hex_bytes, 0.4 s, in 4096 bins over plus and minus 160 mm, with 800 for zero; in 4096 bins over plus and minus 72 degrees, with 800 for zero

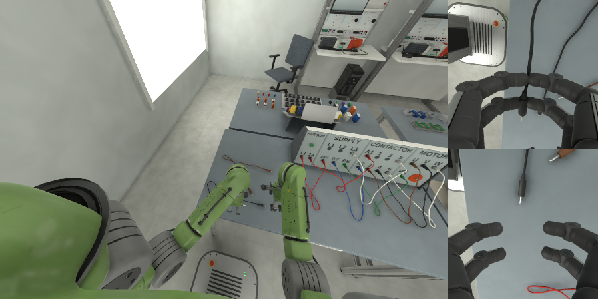R 250 734 282, 0 100 0, 11 0 99, 46, tips 19 -31 131, 18 31 131, -18 31 131, -18 -31 131. L 47 706 254, 0 100 0, 14 0 99, 0, tips 18 12 130, 18 -2 129, -18 -10 132, -18 12 132. Base. Head 14 50. Camera 1668, 0 77 64, 100 0 0

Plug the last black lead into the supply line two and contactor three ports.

85E7FE84D801800815C9180084D7F38007967ED8007967ED80086A7EC9228177F8800800800FFF800800800800800800800800800800800800800800800800800
